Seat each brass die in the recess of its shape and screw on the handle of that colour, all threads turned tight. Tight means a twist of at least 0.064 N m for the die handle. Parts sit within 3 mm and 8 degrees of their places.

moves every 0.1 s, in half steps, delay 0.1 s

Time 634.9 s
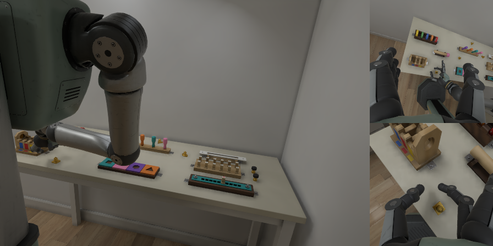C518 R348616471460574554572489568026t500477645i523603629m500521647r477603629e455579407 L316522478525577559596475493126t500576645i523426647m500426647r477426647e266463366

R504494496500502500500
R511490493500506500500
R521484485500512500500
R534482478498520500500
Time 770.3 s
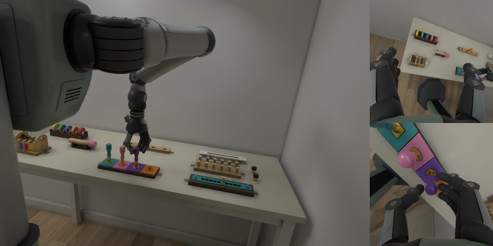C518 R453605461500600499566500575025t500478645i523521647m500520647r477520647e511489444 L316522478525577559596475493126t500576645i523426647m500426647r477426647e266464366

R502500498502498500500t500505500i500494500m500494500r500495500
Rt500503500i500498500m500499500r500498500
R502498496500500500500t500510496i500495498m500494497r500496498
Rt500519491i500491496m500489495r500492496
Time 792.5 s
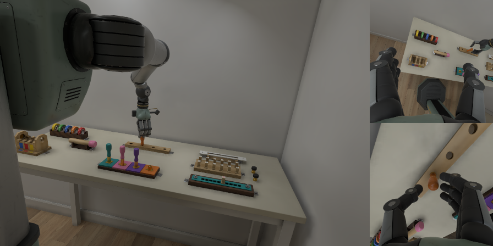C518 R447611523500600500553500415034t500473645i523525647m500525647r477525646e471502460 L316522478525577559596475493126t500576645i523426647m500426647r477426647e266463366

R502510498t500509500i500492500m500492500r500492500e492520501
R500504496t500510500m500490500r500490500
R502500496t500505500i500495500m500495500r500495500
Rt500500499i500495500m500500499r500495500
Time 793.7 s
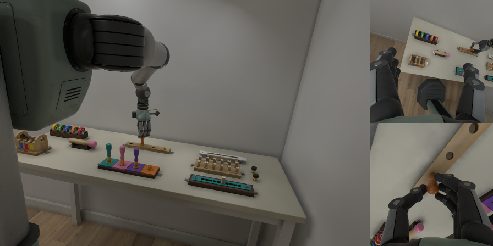C518 R447610523500600500553500415019t500483644i523514646m500520647r477513646e471504460 L316522478525577559596475493126t500576645i523426647m500426647r477426647e266463366

R515450463500488500500
R522452439500478500500
R534462418500472500500
R539474403500466500500
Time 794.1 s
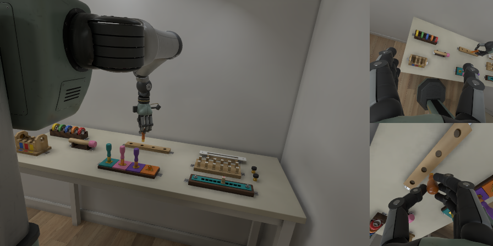C518 R450601514500600500563500422019t500483644i523513646m500520647r477513646e483494458 L316522478525577559596475493126t500576645i523426647m500426647r477426647e266463366

R542488395498464500500
R542496393498464500500
R540500393498466500500
R540500393498464500500
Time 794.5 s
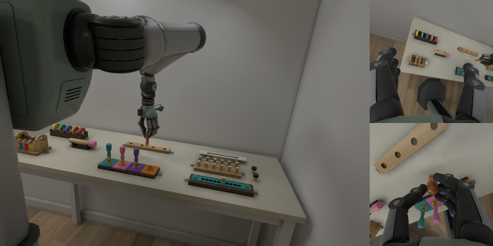C518 R460598492500600501581500441019t500483644i523513646m500520647r477513646e503486449 L316522478525577559596475493126t500576645i523426647m500426647r477426647e266463366

R542504395498466500500e574512447
R542506397498468500500e583532438
R539510407498472500500
R534512418500476500500
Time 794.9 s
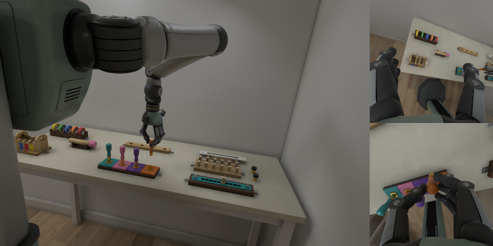C518 R468599470500600500593500463019t500483644i523513646m500520647r477513646e520488437 L316522478525577559596475493126t500576645i523426647m500426647r477426647e266463366

R525512438500482500500e535520462
R515508459498488500500e524526474
R507504482e513518487
hold
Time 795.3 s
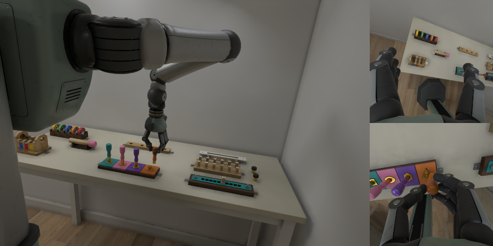C518 R473601458500600500597500474019t500483644i523513646m500520647r477513646e529492428 L316522478525577559596475493126t500576645i523426647m500426647r477426647e266464366

hold
Rm500490497r500499500
hold
R496498498
R492500499
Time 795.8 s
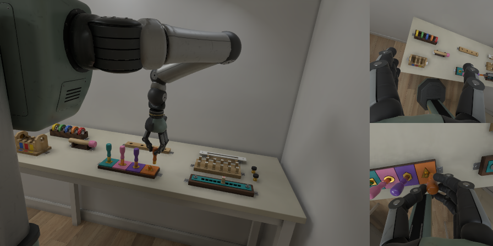C518 R473601458500600500597500474019t500483644i523513646m500520647r477513646e529493427 L316522478525577559596475493126t500576645i523426647m500426647r477426647e266464366

R486502501
R482502501
R484504499
R488506497
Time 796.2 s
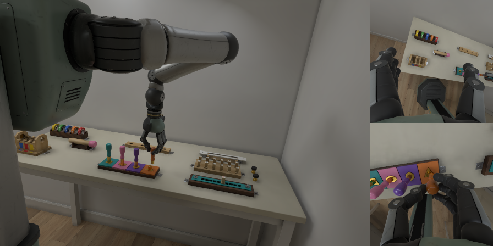C518 R470602459500600499597500474019t500483644i523513646m500520647r477512646e527493430 L316522478525577559597475493126t500576645i523426647m500426647r477426647e266464366

R494508496
R498508494
R500508494
R500506496
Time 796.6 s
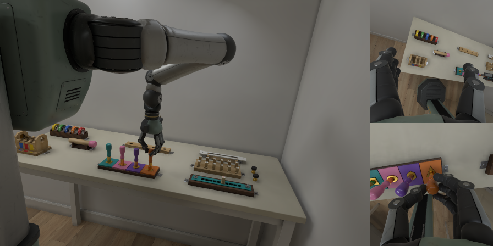C518 R468604458500600499597500474019t500483644i523513646m500520647r477512646e526495431 L316522478525577559596475493126t500576645i523426647m500426647r477426647e266464366

R500506496
hold
hold
R502504496
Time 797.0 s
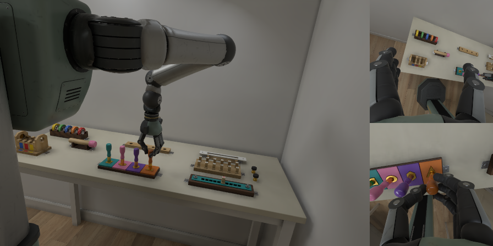C518 R468604458500600500597500474018t500483644i523513646m500519647r477512646e526495431 L316522478525577559596475493126t500576645i523426647m500426647r477426647e266464366

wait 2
R502498496
R500496494
R500494494
R500492494
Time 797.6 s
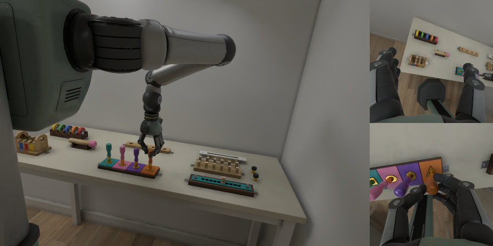C518 R468604458500600499597500474019t500483645i523513646m500519647r477512646e526495431 L316522478525577559596475493126t500576645i523426647m500426647r477426647e266464366

hold
hold
hold
R500502500t500507498i500499499m500489496r500499499
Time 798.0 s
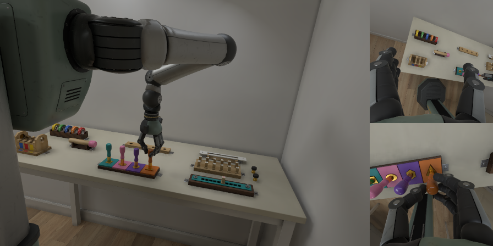C518 R468604457500600500597500474019t500483645i523513646m500519647r477512646e526495431 L316522478525577559596475493126t500576645i523426647m500426647r477426647e266464366

R502506502t500512495i500496498m500486495r500496498
R502506500502504500500t500514495i500495498m500485495
R500502498502514500500r500496499
R500500498500550500500
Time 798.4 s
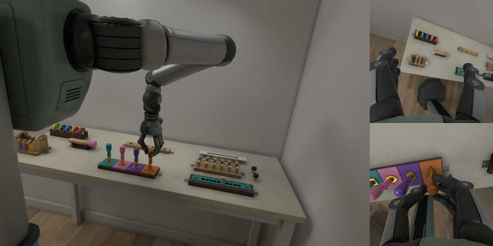C518 R468604458500600500596500472017t500485644i523509644m500520647r477509644e526495431 L316522478525577559596475493126t500576645i523426647m500426647r477426647e266464366

R500500500500588502500m500483495e500506500
R500502500500608502500t500511496
R500502500500614502500
R500500500500612500500t500509497i500501500m500485495r500501500
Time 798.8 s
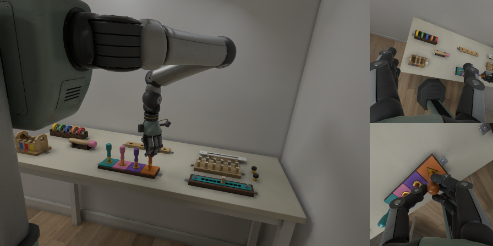C518 R468604458500600500559500420017t500485644i523508644m500520647r477507644e526497431 L316522478525577559596475493126t500576645i523426647m500426647r477426647e266463366

R500500500500614500500t500508498i500501501m500486496r500502501e502512500
R502502500500614502500m500486495
R504502500502612502500t500507498i500501501m500485495r500502501
R504502500500612500500t500506497i500501500m500488496e504506498
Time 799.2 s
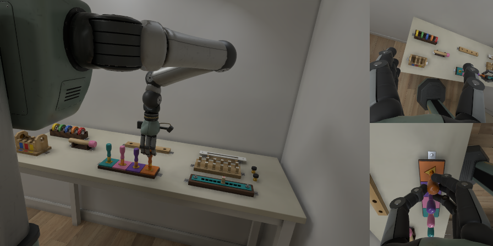C518 R468604459500600500480500402018t500485645i523509645m500520647r477509645e527500430 L316522478525577559596475493126t500576645i523426647m500426647r477426647e266463366

R504502498500614500500t500505498i500502500r500502500
R504502498500612500500
R504500496500610502500t500506498m500487496
R502500496500612502500t500508497i500499500m500486496r500499500e502508496
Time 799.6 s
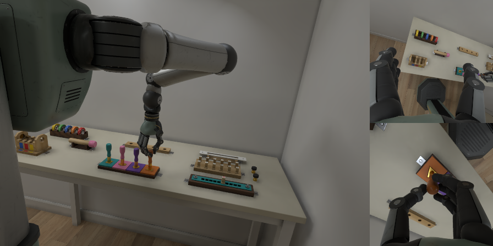C518 R468605459500600500414500449018t500484645i523511645m500520647r477510645e528502429 L316522478525577559596475493126t500576645i523426647m500426647r477426647e266464366

R502502496500612500500t500510497
R502502496500612500500t500510496m500486495
R500500496502614502500i500499500m500485495r500499500
R500500496502612502500t500509497m500486495e500504498
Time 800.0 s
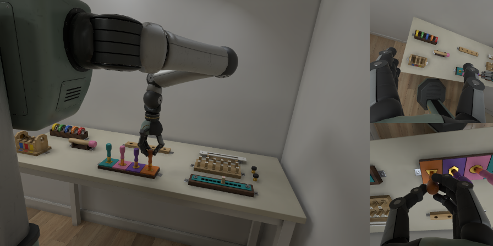C518 R469605459500600500405500530017t500484645i523510645m500519647r477509645e528504428 L316522478525577559596475493126t500576645i523426647m500426647r477426647e266463366

R502502496500614500500e498488506
R500502496500612500500
R500500496500612502500t500507497e498504500
R500500496500614502500r500501500
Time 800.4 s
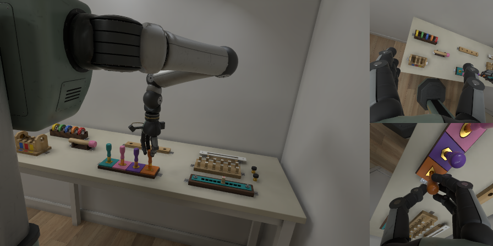C518 R469605458500600500457500591017t500484645i523509645m500519647r477509645e528504428 L316522478525577559596475493126t500576645i523426647m500426647r477426647e266464366

R500502496500606502500t500507498i500501500
R500500496500564500500e500506500
Rt500508497i500500499
R500500498500504500500
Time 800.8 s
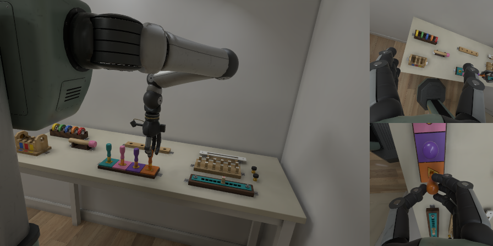C518 R469605458500600499517500598018t500484645i523510645m500519647r477510645e529506427 L316522478525577559596475493126t500576645i523426647m500426647r477426647e266463366

hold
Rt500507498i500501501m500487496
Rt500506498i500500501m500490497
R500500498t500502499m500496499
R498500498502502500500t500499500i500500499m500501500
Rr500501500
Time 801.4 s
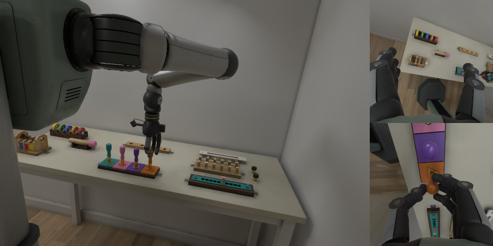C518 R468605458500600500518500598019t500483645i523510645m500520647r477510645e529506427 L316522478525577559596475493126t500576645i523426647m500426647r477426647e266463366

R502500500500492500500t500499500i500502499r500502500
R502498500500452500500t500499500i500502500m500501500
R500496500500410500500t500497500i500504501m500503500r500504501e496488506
R500496500500392498500t500493500i500508502m500506500r500509501
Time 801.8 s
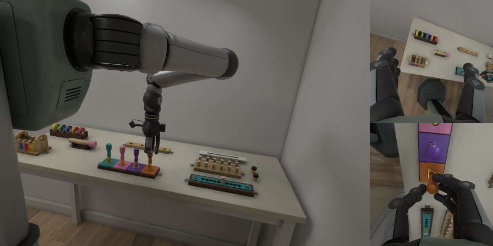C518 R468605458500600500495500600022t500482645i523511644m500522647r477512645e529506427 L316522478525577559596475493126t500576645i523426647m500426647r477426647e266463366

R502496500500388498500i500510502m500504499r500510501
R500496498500388500500m500501499r500508501e496486506
R500498500500388500500i500506501m500499500
R500498498500386498500m500498500
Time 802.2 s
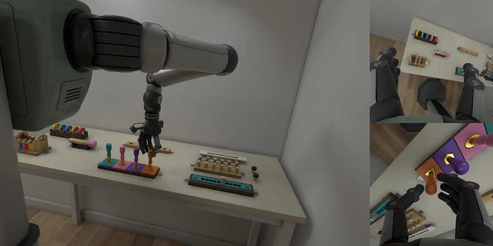C518 R468604458500600500422500563032t500476645i523520646m500525647r477521646e528503428 L316522478525577559596475493126t500576645i523426647m500426647r477426647e266464366

R500498498500388498500m500498500
R500500498500390498500e496488506 Le498500504
R500500498500390500500r500501501
R500498498500388500500r500501500
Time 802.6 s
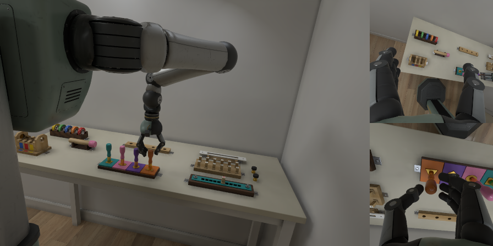C518 R468604459500600500401500485031t500475645i523522646m500524647r477522646e528501429 L316522478525577559596475493126t500576645i523426647m500426647r477426647e266464366

R500498498500390498500r500501500e495488508
R500498498500386498500
R500500498500386498500
R500500498500390498500e496486506
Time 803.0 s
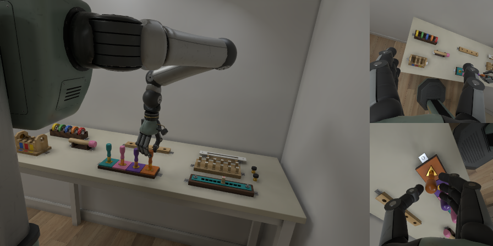C518 R468604459500600500445500416031t500475645i523522646m500524647r477523646e527498430 L316522478525577559596475493126t500576645i523426647m500426647r477426647e266463366

R500498498500388500500
R500498498500388500500
R500500496500386498500e496484506
R500498498500386498500
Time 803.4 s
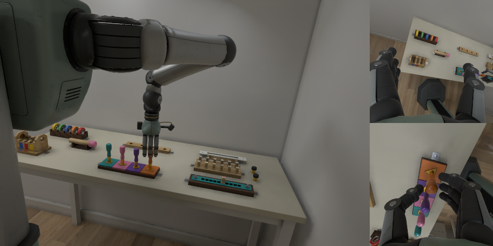C518 R468604458500600500524500403031t500475645i523522646m500524647r477523646e526496431 L316522478525577559596475493126t500576645i523426647m500426647r477426647e266464366

R500498498500388498500
R502500498500388500500
R502502498500388500500e502504498
R502502496500388498500
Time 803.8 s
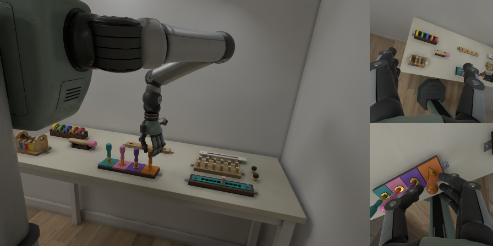C518 R468604459500600500589500454031t500475645i523522646m500524647r477523647e525493432 L316522478525577559596475493126t500576645i523426647m500426647r477426647e266464366

R502502496500388498500
R500498498500388500500
R500498498500386500500
R500498498500388498500
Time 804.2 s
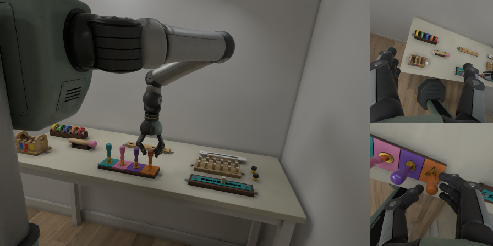C518 R468605458500600500594500535031t500475645i523522646m500524647r477523647e525493432 L316522478525577559596475493126t500576645i523426647m500426647r477426647e266464366

R502500498500396498500t500502500i500499500m500498500r500498500e489484509
R502500498500432500500t500505500i500496500m500495500r500495500
R502498498500470500500i500492500m500495500
R500498498500492500500t500505500i500496500m500495500r500495500
